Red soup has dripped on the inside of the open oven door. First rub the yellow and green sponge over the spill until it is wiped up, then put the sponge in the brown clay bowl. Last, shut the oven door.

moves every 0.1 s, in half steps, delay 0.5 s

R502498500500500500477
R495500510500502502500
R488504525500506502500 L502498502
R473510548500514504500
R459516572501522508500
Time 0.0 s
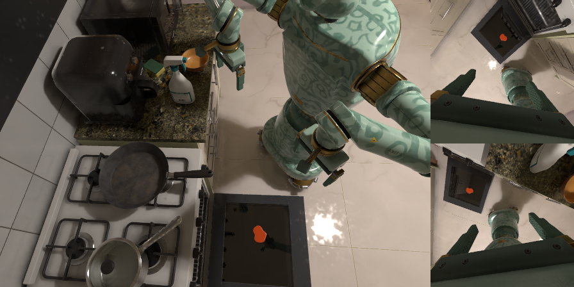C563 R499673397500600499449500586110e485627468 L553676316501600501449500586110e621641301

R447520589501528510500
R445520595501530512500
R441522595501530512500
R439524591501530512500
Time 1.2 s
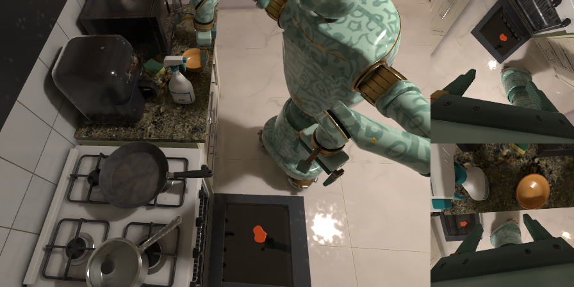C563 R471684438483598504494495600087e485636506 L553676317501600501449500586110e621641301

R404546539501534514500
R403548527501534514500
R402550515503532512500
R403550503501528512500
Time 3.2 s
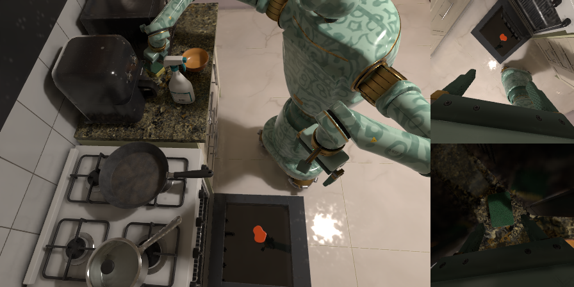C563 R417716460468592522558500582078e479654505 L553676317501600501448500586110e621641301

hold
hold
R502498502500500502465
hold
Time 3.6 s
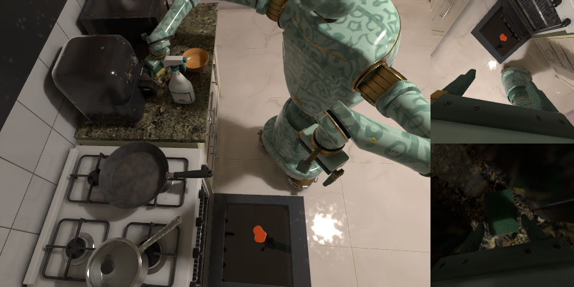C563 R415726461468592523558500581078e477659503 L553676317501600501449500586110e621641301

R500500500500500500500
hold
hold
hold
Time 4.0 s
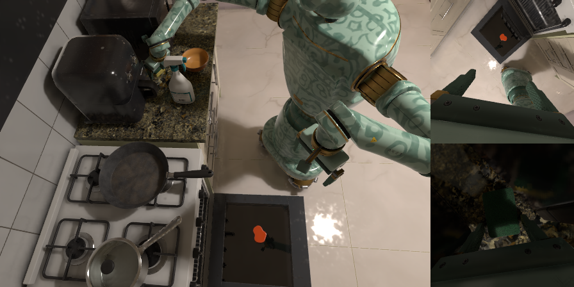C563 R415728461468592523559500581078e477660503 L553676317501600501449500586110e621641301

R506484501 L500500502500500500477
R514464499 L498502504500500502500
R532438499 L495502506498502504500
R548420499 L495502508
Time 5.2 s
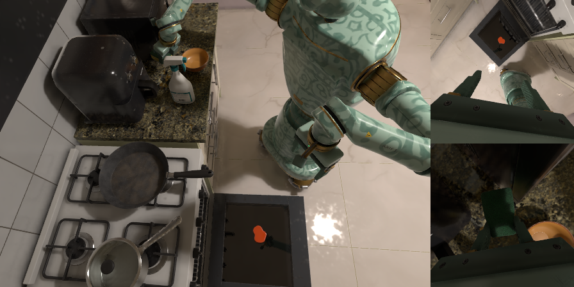C563 R432707460468592523560501580046e482651511 L550678320497600498450500587087e619641300

R585482490500540498500 L477512526495504512500
R576484481500540496500 L478510524495504512500
R571486473500538496500 L476510524495504510500
R565490466500538498500 L475512526495504510500
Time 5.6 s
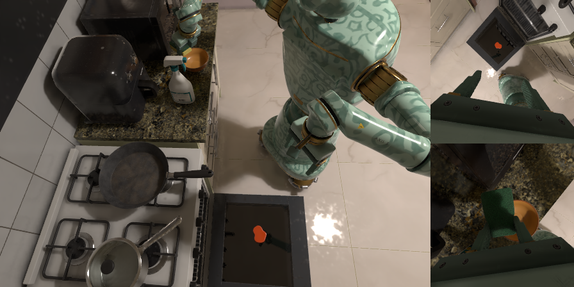C563 R454699462473592528573501568046e486648517 L545680324490599495453500588087e617641300

R560492459500540498500 L477512526495506512500
R555494453500540496500 L477510526493506511500
R545498444498538498500 L478512524495504510500
R538502439498538498500 L478512524495504510500
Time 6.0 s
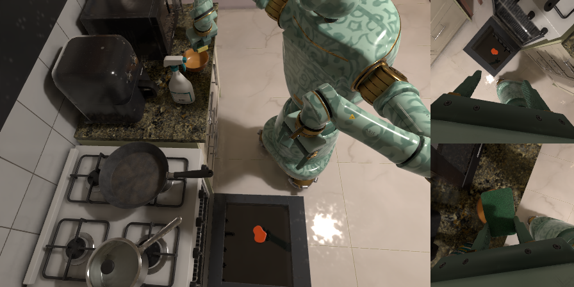C563 R472696459483593534589500545046e486644514 L540683329482598491456500590087e613642300

R532504433498538498500 L478510524495504510500
R527506426498538498500 L477510526495506512500
R523508424498538498500 L475510526495506512500
R520510419500540498500 L477510526495506510500
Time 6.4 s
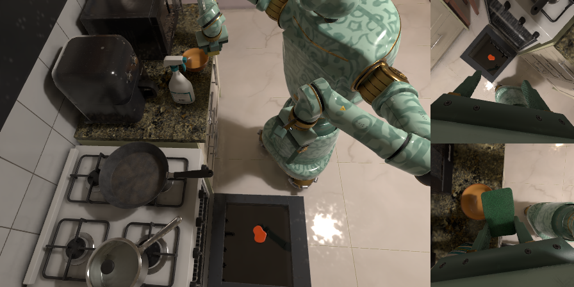C563 R484694450495593537598499518046e481643504 L535685335475596487459501591087e608641300

R516512417500538498500 L477510526495504510500
R514514415498538500500 L478510524495504510500
R510514413498538500500 L477512526495504510500
R508514410498538500500 L477512526495506512500
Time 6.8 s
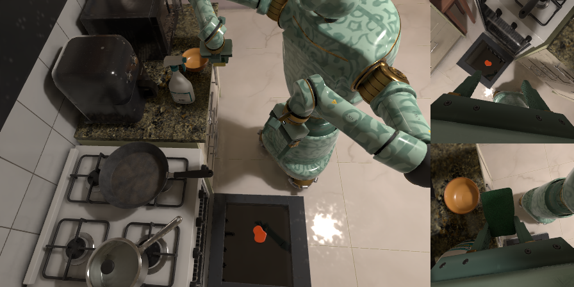C563 R490695435506593536599498489046e476647489 L530688340467593485462502593087e603641301

R507514406496538500500 L477510526495506512500
R505516406496538500500 L477510526495504510500
R503518404498538500500 L477510526493504509500
R503518404498538500500 L477510526493504511500
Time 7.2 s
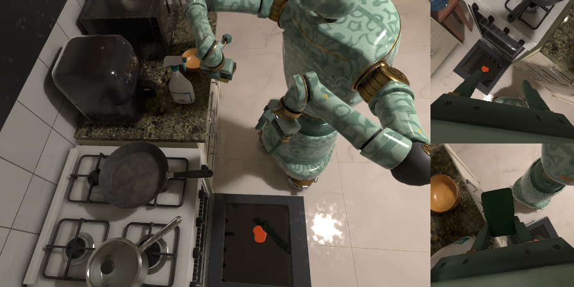C563 R494698417517593533592497461046e474653473 L525691346461590482465503594087e596641302

R503516404498538500500 L480508522495504510500
R503516404498538500500 L482508520497504508500
R501516404498538500500 L484506519497504508500
R501518404496538500500 L488506517497504508500
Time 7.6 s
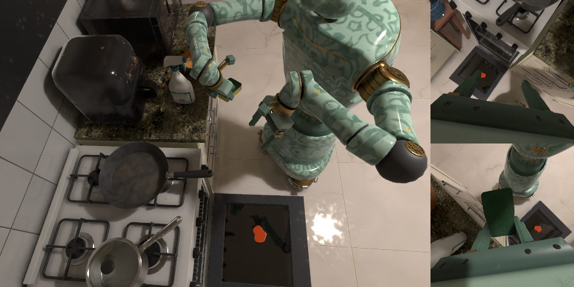C563 R495701397526593525578495437046e476659457 L519693351453586480468505595087e589642304

R501516404496538500500 L491504513497502506500
R500514410498536500500 L493502509498502504500
R501512430498528502500 L495502506
R500508456498518502500 L498500504
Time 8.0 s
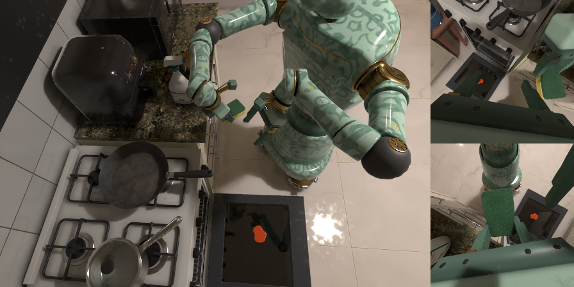C563 R496705377534593517557495418046e482663441 L515695356447582478471506595087e583642306

R498504478
hold
hold
L500500502
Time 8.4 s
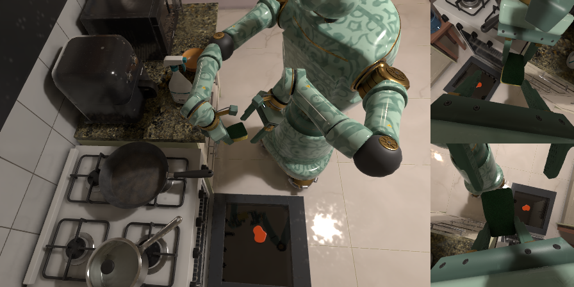C563 R496708357538592507533494406046e493665425 L513697358444580478472507596087e579643308

L500502502
L494510497
L488522495
L479538490
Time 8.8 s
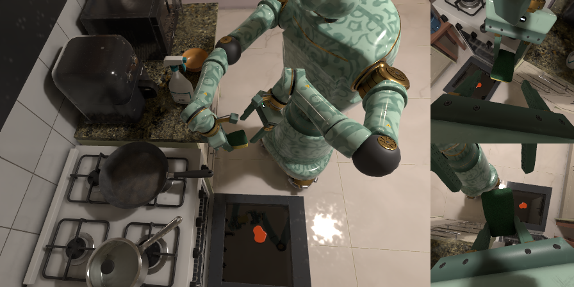C563 R496709353538592504528493404046e499665419 L512697358444580478472507596087e578643308

L473548487
L477542490
L484528495
L492512497
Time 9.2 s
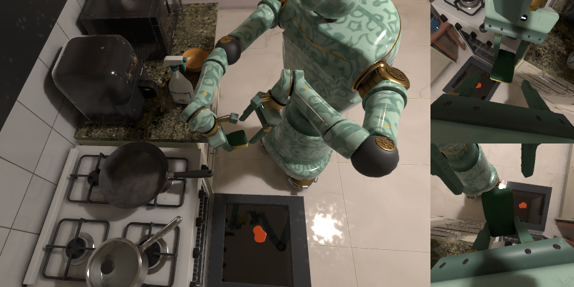C563 R496709353538593504528493404046e499665419 L511698358444580478472507596087e578644308

hold
L502500500
L502500500498500502460
L502500500498500502460
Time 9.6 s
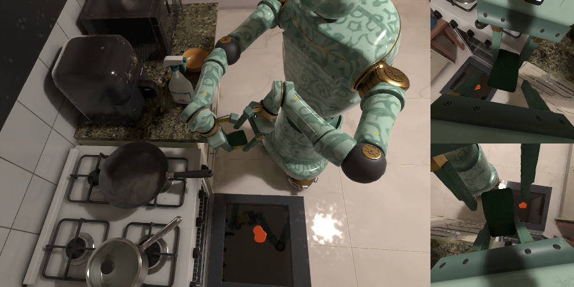C563 R496709353538593504528493404046e499665419 L506707356444580478472507596087e575651307

L502498502500500500460
L502498502500500500480
L500498500500500500500
hold
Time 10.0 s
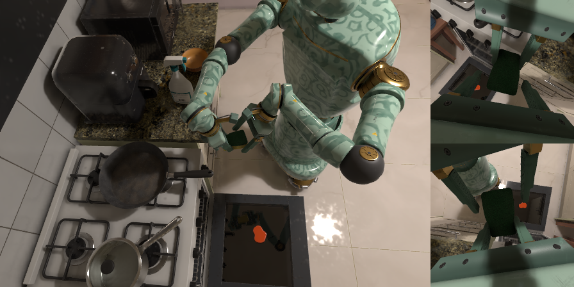C563 R496709353538593504528493404046e499665419 L505709355444580478472507596087e575653307

hold
hold
hold
R500498502500500500540
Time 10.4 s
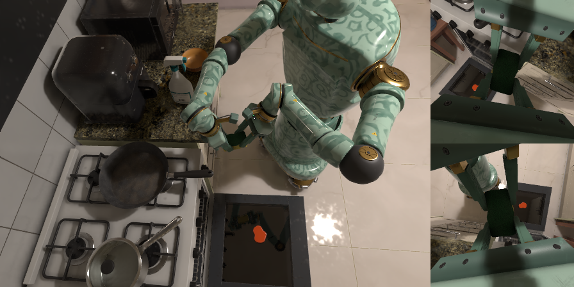C563 R496709353538593504528493404046e499665419 L506709356443579477472508596042e574653307

R500498502500500500540
R502498502500500500533
R502498500
L504500502
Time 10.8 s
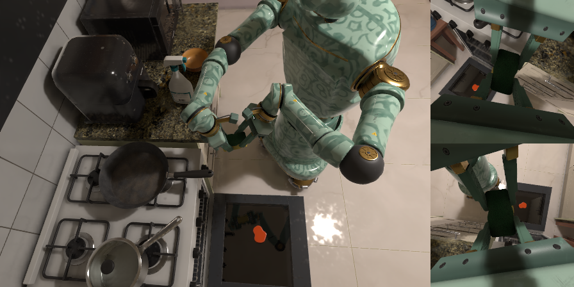C563 R496709353538593504528493404046e499665419 L505708356443579478472507596041e574653307

R498492500 L512512503
R494482499 L522530504
R490468501500502502500 L534558499502498500500
R488456503500504504500 L543582490
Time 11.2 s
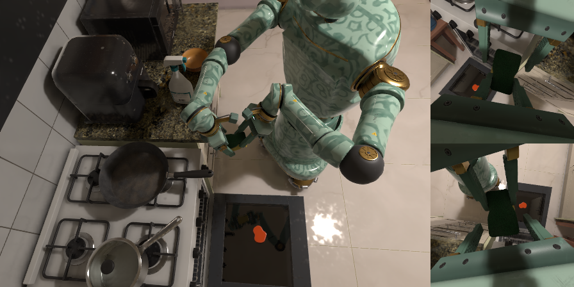C563 R496709353538593504528493404087e499665419 L505709355443579477472507596041e575653307

R485448515499510506500 L536594477502498498500
R485442529499514508500 L527598464502496498500
R488444541499516510500e444490561 L520600456502496498500
R494448548499518512500 L518600454502496498500
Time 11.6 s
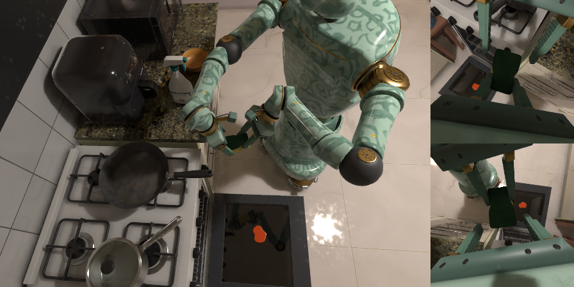C563 R494707353538593504528493404087e500664418 L509713356443579477472507596041e575655307

R493448550499520512500 L517600451502496498500e543552490
R493448552499520512500 L517598451502496500500e539544494
R495448552501520512500 L519598452502496500500e537542495
R493450550501520512500 L517598451504496498500e530542499
